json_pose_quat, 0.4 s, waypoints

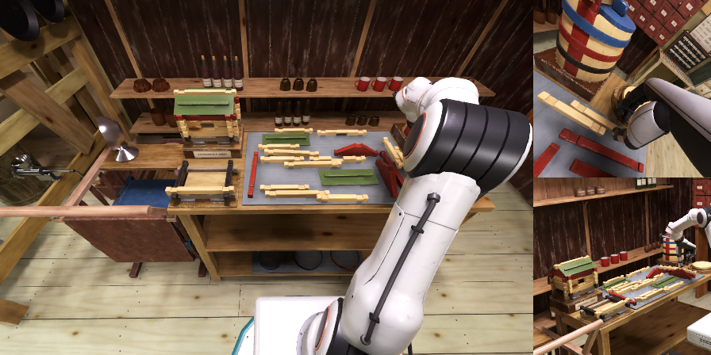R 611 -396 74, 0 0 -100, 1 -100 0, 26, tips 21 43 176, 34 90 178, 9 90 178, -14 57 94, -30 55 85. Base. Camera 21 154 634, 67 0 -74, -1 -100 0
{"arm": {"position": [0.611, -0.396, 0.074], "rotation": [0.001, 1.000, 0.007, 0.000], "gripper": 0.026, "thumb": [0.021, 0.043, 0.176], "index": [0.034, 0.090, 0.178], "middle": [0.009, 0.090, 0.178], "ring": [-0.014, 0.057, 0.094], "little": [-0.030, 0.055, 0.085]}, "base": [0.000, 0.000, 0.000]}

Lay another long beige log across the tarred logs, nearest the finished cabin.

{"arm": {"position": [0.609, -0.394, 0.035], "rotation": [-0.004, 1.000, 0.007, -0.001]}}
